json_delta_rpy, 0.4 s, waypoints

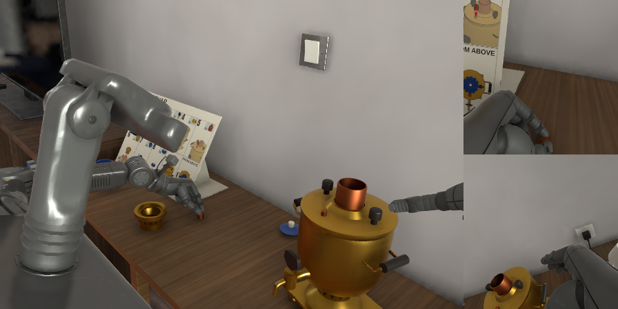R 496 -262 405, 24 84 -48, 95 -31 -7, 96, tips 15 -12 123, 21 106 124, 4 106 125, -13 107 122, -28 104 102. L 629 412 31, 32 -56 -76, -86 -50 1, 0, tips 15 -36 124, 16 -55 126, 7 -43 68, -10 -40 60, -21 -40 54. Camera -2 -432 652, 61 69 -39, 76 -65 4

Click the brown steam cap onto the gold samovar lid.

{"right": {"position": {"x": -0.2, "y": -0.1, "z": 0.1}, "rotation": {"roll": 0.1, "pitch": 0.0, "yaw": 0.0}}, "left": {"position": {"x": -3.5, "y": -31.5, "z": 55.5}, "rotation": {"roll": 0.0, "pitch": -0.1, "yaw": 0.0}, "thumb": {"thumb_x": 1.1, "thumb_y": -12.5, "thumb_z": -4.0}, "index": {"index_x": 2.1, "index_y": 15.0, "index_z": -6.0}, "middle": {"middle_x": 0.0, "middle_y": 0.0, "middle_z": -4.0}, "ring": {"ring_x": 0.0, "ring_y": -1.0, "ring_z": -2.9}, "little": {"little_x": -0.2, "little_y": -1.1, "little_z": -2.7}}}
